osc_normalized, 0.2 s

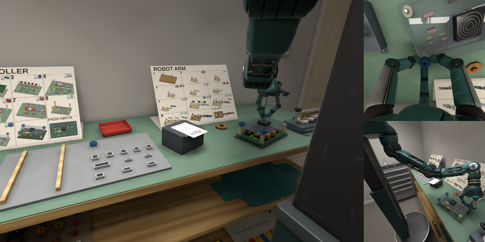R 432 -452 73, 0 0 -100, 58 82 0, 22, tips 0 -19 152, 19 11 152, -16 9 151. Base. Camera -170 290 365, 83 -43 -36, -45 -89 3

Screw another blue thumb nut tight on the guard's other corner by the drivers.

[-0.002, 0.002, 0.000, -0.001, 0.002, 0.024, 0.67, 0.000, -0.014, 0.002, 0.009, 0.012, 0.001, -0.010, 0.009, 0.002, 0.000, 0.000, 0.000]
